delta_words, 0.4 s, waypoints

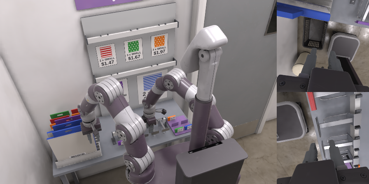R 9 1049 985, -1 100 2, -31 -3 95, 30. L -288 919 803, 0 100 0, 95 0 30, 30. Base. Camera 1184, -4 61 79, 100 6 0

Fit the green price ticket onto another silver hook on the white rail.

R right 139 down 19 away 53 tipnear 1 tipright 1 L right 0 tipaway 0 B500500500
